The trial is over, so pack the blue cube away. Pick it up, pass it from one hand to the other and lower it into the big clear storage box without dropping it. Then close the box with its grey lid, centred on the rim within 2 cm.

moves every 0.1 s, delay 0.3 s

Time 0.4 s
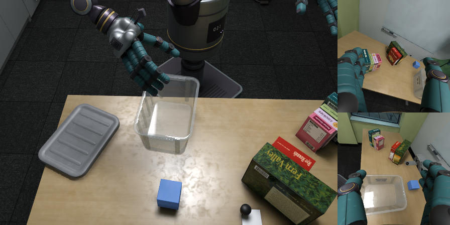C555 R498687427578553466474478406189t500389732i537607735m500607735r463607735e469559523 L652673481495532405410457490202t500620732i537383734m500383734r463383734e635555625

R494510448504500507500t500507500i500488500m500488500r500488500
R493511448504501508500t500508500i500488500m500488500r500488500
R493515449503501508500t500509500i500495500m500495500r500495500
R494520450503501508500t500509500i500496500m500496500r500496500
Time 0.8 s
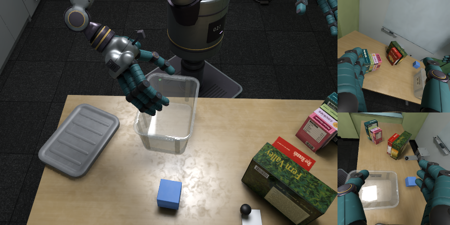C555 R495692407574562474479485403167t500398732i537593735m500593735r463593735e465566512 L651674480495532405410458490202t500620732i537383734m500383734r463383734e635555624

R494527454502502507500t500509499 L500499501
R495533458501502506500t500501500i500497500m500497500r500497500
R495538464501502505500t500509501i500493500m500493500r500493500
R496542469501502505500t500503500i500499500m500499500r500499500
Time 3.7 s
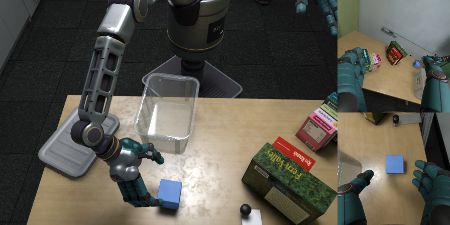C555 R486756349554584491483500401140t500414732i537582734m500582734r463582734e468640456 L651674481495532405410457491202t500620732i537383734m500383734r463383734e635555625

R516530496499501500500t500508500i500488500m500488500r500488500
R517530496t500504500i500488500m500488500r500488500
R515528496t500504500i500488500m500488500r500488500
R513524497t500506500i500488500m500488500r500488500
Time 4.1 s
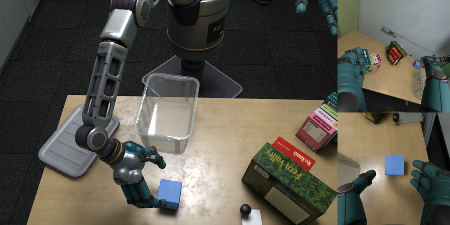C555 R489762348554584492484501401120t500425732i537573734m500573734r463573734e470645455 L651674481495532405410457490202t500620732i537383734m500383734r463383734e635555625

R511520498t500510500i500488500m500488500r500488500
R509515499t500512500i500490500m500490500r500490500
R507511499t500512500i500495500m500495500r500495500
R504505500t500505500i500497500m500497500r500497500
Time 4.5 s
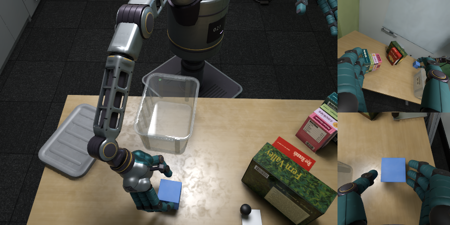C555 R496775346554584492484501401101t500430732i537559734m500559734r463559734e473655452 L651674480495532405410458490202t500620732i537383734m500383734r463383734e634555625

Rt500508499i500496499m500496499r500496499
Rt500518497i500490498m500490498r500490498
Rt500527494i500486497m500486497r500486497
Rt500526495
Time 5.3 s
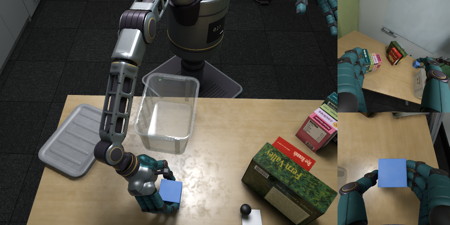C555 R499780345554584490483500401082t500440731i537550734m500550734r463550734e474659452 L652674481495532405410457491202t500620732i537383734m500383734r463383734e635555625

R500491504501501499500 L492499498501501496500t500494500i500506500m500506500r500506500
R501482506502503499500 L483500495503502492500t500489500i500511500m500511500r500511500
R500470507503504498500 L474501492505503488500t500489500i500512500m500512500r500512500
R501462509503504497500 L470501491506504486500t500491500i500511500m500511500r500511500
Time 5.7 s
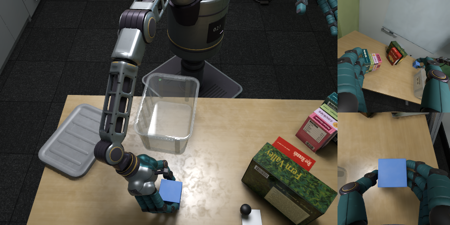C555 R499780345554584490483499402082t500440731i537550735m500550734r463550734e474658452 L651674481495532405410458490202t500619732i537383735m500383735r463383735e635555625

R500458511504505496500 L467502489507505485500t500493500i500511500m500511500r500511500
R502456512504505496500 L465502488508506484500t500494500i500511500m500511500r500511500
R501454512505505496500 L464503488508507484500t500494500i500511500m500511500r500511500
R501452512505505495500 L464502488508508485500t500493500i500511500m500511500r500511500
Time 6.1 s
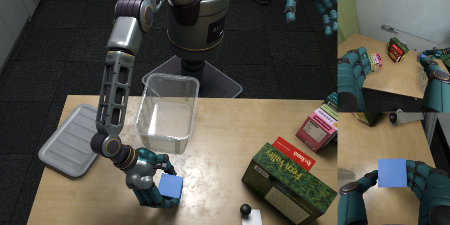C555 R499769347556582489476503403082t500440731i537550735m500550735r463550734e472647453 L641675476496539408403475494178t500606732i537399735m500399735r463399735e630553624

R501452512506505495500 L464502487509509486500t500492499i500504500m500504500r500504500
R501453512505505495500 L464502487509510487500t500491499i500504500m500504500r500504500
R502453512505505495500 L463502486509511488500t500491499i500504500m500504500r500504500
R501454513506506495500 L462503486509512489500t500499500i500501500m500501500r500501500
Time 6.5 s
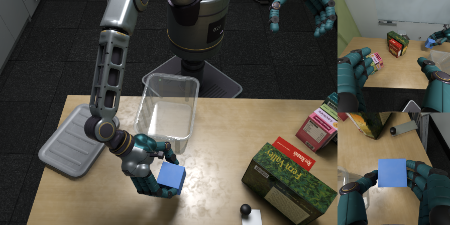C555 R500751352559579488468510406082t500440731i537550735m500550735r463550734e470630458 L626677470497550414400498502157t500598733i537413735m500413735r463413735e623551621

R502455517506506495500 L460503485509513490500t500495501i500505500m500505500r500505500
R502458521506507494500 L461503485509513492500t500499500i500501500m500501500r500501500
R503466522506506494500 L467502487507512494500t500495500i500501500m500501500r500501500
R503474522506505494500 L473501490505511496500t500491500i500504500m500504500r500504500
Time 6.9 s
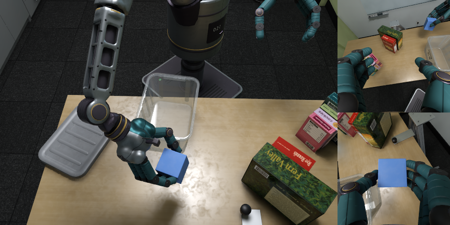C555 R500733356563577487459518411082t500440731i537550735m500550735r463550735e468616464 L610680464493562422403514520147t500591732i537416735m500416735r463416735e617549615

R504479521505505495500 L476502491504510498500t500498500i500499500m500499500r500499500
R502481524505506495500 L474502489504511500500t500497500i500501500m500501500r500501500
R503481530506507494500 L469502488505513501500t500502500i500498500m500498500r500498500e537522474
R503483536507508493500 L465503486505515502500
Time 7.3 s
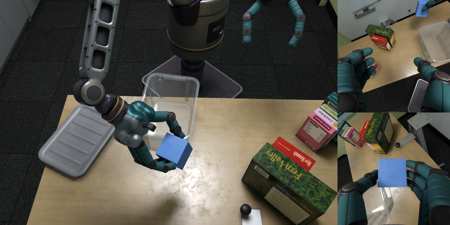C555 R502721365567573485452527417082t500440731i537550735m500550735r463550735e467603472 L597682459488571431409520537137t500584732i537419735m500419735r463419735e619552608

R505484540508509492500 L461504484504517503500
R505487544508510492500 L461505483503518505500
R506490546508510492500 L462505483501519507500
R506491547508510492500 L463505484500518509500
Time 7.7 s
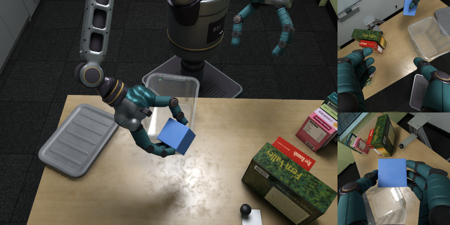C555 R503714377570569482444537426082t500440731i537550735m500550735r463550735e465592481 L583684453476577441418517555139t500585732i537418735m500418735r463418735e631559599

R506491547509510492500 L464505484498517511500
R506491547509509491500 L464505485496517512500
R505492545508509492500 L465506485495516513500e541571463
R505492542508508492500 L467506485494514513500e536573465
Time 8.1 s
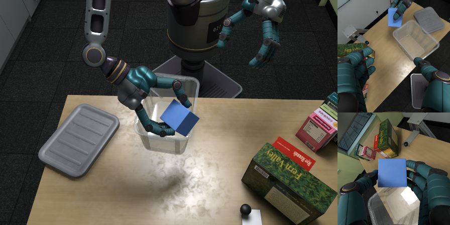C555 R506711395573563476437550441082t500440731i537550735m500550735r463550735e464580493 L566687446456577453434509575139t500585732i537418735m500418735r463418735e647575583

R505492539507507493500 L470506487493512512500e529570469
R504493535507506494500 L474505489492510512500
R503494531506505495500 L477505491493508511500
R503494527505505495500 L481504493494506509500
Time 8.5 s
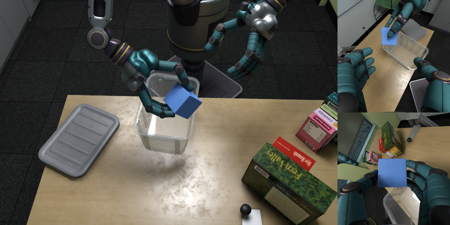C555 R509708412576558470435562456082t500440731i537550735m500550735r463550735e465571504 L551689440436566461452504587140t500585732i537417735m500417735r463418735e661600569

R503495522504504495500 L485502495494504507500
R502496518503502497500 L489502497495502505500
R501497510502500498500
L498499501499500502500
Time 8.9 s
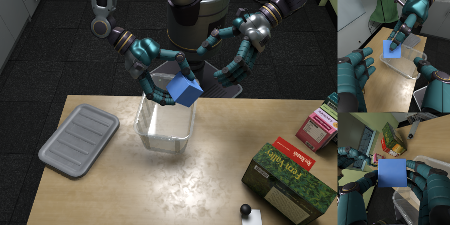C555 R510706423576555466435569468082t500440731i537550735m500550735r463550735e467566511 L541691436424555465462507592140t500585732i537417735m500417735r463418735e668621560

hold
hold
hold
R500497502
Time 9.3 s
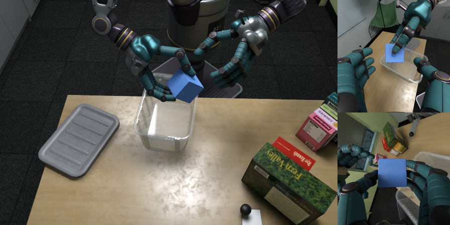C555 R511706427577554466437571470082t500440731i537550735m500550735r463550735e467565513 L539691435421551465464508593140t500585732i537417735m500417735r463418735e669628558

L500498503
L500497504
hold
hold
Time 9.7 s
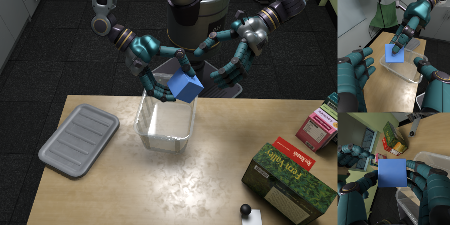C555 R511706427577554467437571470082t500440731i537550735m500550735r463550735e467565512 L539691435421551464463508593140t500585732i537417735m500417735r463418735e670629558

hold
L491505497t500494500i500504500m500504500r500504500
L481511492t500489500i500510500m500510500r500510500
L471518488500500499500t500488500i500512500m500512500r500512500
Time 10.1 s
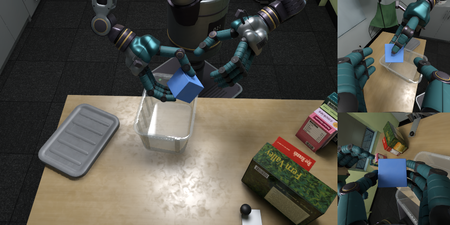C555 R511706427577554467437571470082t500440731i537550735m500550735r463550735e467565512 L539691436421551464463508593140t500585732i537417735m500417735r463418735e670628559

L469520486i500512500m500512500r500512500
L471519488t500495500i500512500m500512500r500512500
L476516490499498499500t500496500i500512500m500512500r500512500
L481511493t500494500i500512500m500512500r500512500
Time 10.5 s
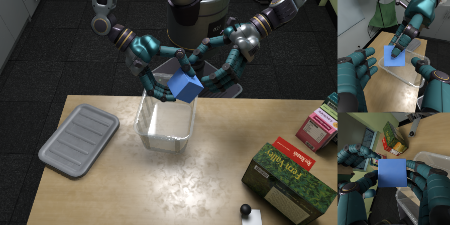C555 R511706426577554467437571470082t500440731i537550735m500550735r463550735e467565512 L531697432421551465464508593119t500575732i537428735m500428735r463428735e665631553

L485508495t500491500i500512500m500512500r500512500
L492504497t500489500i500511500m500511500r500511500
Lt500489500i500505500m500505500r500505500
Lt500488500i500501500m500504500r500504500
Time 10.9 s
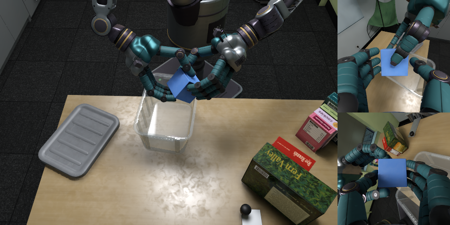C555 R511706427577554467437571470082t500440731i537550735m500550735r463550735e467565513 L521704427422551465464508593099t500570732i537442735m500442735r463442735e657633544

Lt500496499i500503499
Lt500487497i500509498m500509498r500509498
Lt500478495i500515497m500514497r500514497
Lt500474495i500515498m500515497r500515497
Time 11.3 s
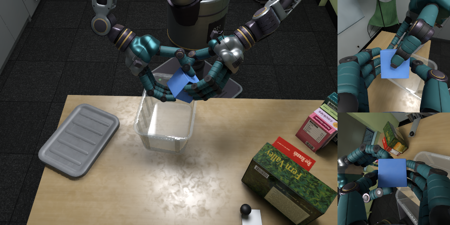C555 R511706427577554467437571470082t500440731i537550735m500550735r463550735e467565513 L520705427422551464463509592084t500561733i537448735m500448735r463448735e656633543

Lt500473494i500516497m500516497r500516497
L501498502
Lt500473495
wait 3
Rt500514499i500492499m500492499r500492499
Rt500501500i500499500m500499500r500499500
Rt500499500i500501500m500501500r500501500
Rt500499500i500502500m500502500r500502500
Rt500499500i500502500m500502500r500502500
Rt500498500i500503500m500503500r500503500
Rt500492500i500512500m500512500r500512500
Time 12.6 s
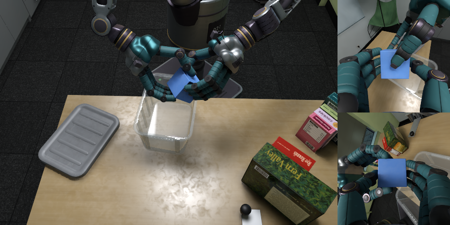C555 R511706427577554467437572470086t500437732i537552735m500552735r463551735e467565512 L520705426422551464463509592082t500560732i537450734m500450734r463450734e656633543

Rt500485500i500517500m500517500r500517500
Rt500483500i500519500m500519500r500519500
Rt500482500i500518500m500518500r500518500
Rt500483500i500518500m500518500r500518500
Rt500482500i500518499m500518499r500518499
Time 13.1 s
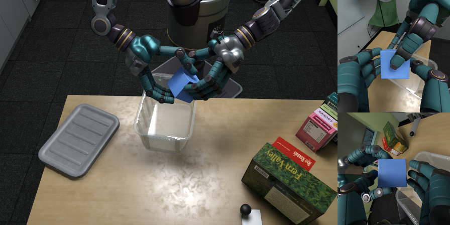C555 R511706427577554467437571470110t500427732i537566735m500565735r463565735e467565512 L520705427422552464463509592082t500560732i537450734m500450734r463450734e656633543

Rt500484500i500518499m500518499r500518499
Rt500484500i500517499m500517499r500517499
Rt500481500i500515500m500515500r500515500
Rt500485501i500511501m500510501r500510501
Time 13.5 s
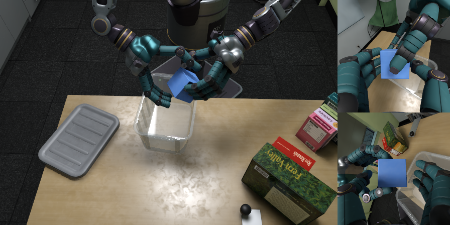C555 R511706427577554467437571470154t500406732i537588735m500588735r463588735e467565512 L520705426422552464463509592082t500560732i537450734m500450734r463450734e656633543

Ri500509501m500509501r500509501
Rt500496500i500509500m500509500r500509500
Rt500495499i500508500m500508500r500508500
Rt500496499
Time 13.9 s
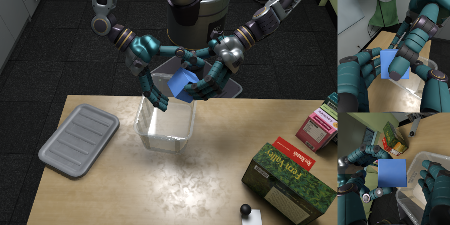C555 R511706427577554467437571470193t500386733i537608735m500607735r463607735e467565512 L520705426422552464463509592082t500560732i537450734m500450734r463450734e656633543

Ri500501500m500502500r500502500
hold
hold
hold
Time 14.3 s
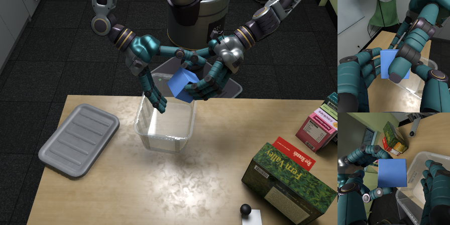C555 R511706427577554467437571470202t500381732i537617735m500617735r463617735e467565512 L520705426422552464463509592082t500560732i537450734m500450734r463450734e656633543

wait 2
R495495504
R486489508
R475481512
R467474516
R461472518499499501500 L498499503500501498500
R456475520497499502500 L495501503501503495500
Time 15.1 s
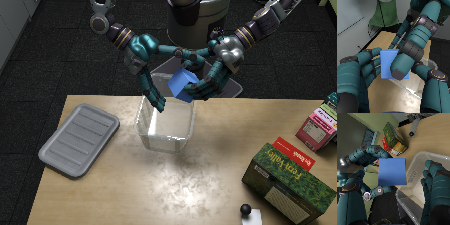C555 R508704428577554466437571470202t500380732i537616735m500617735r463617735e467564514 L520705426422552464463509592082t500560732i537450734m500450734r463450734e656633543

R455484519493498505500 L490504504502505492500e479489488
R457497517489497508500 L487506506502507489500
R462506515487496510500 L485508506503508486500
R465510515486496511500 L484508506503509485500
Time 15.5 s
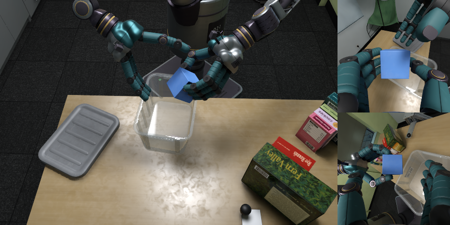C555 R493694434576555465435569469202t500380732i537616735m500617735r463617735e469559522 L519705427423554466465509593082t500560732i537450734m500450734r463450734e654631542

R465511514486496512500 L483509507503509484500
R467511514486497512500 L483509508503509484500
R467511514487497512500 L483509507503509484500
R467511515487497512500 L483510507503509484500
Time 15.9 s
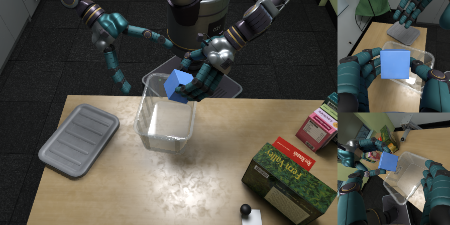C555 R476696440570558458428553454202t500380732i537616735m500617735r463617735e468558525 L514710429430568477478510597082t500560732i537450734m500450734r463450734e641625536

R468511513488497512500 L482510507502509484500
R470510513488498511500 L482510508502509484500
R474509511490498509500 L483508507502509485500
R478507510492499508500 L485508507502508486500
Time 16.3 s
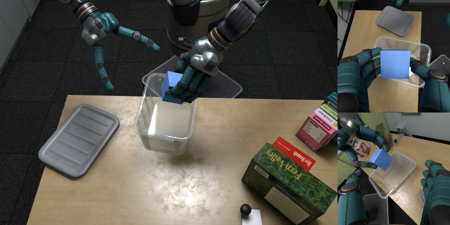C555 R462701445562559448424528442202t500380732i537616735m500617735r463617735e465560525 L507715432444582490494508599082t500560732i537450734m500450734r463450734e622619529

R483505508494499507500 L487507506501507487500
R487504507495499505500 L489506506501506489500
R491502506497499503500 L491504505501505491500
R496500503 L492504505501504493500
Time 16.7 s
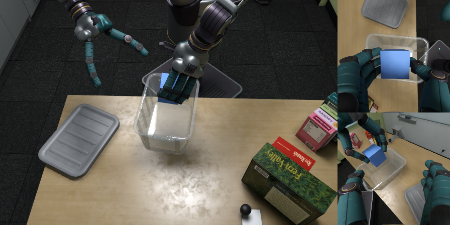C555 R450705448556558440423508436202t500380732i537616735m500617735r463617735e461562523 L501720434460592500508504600082t500560732i537450734m500450734r463450734e601618524

R499498501500501501500 L495502503500503496500
hold
R501497502500500500500 L501499502
hold
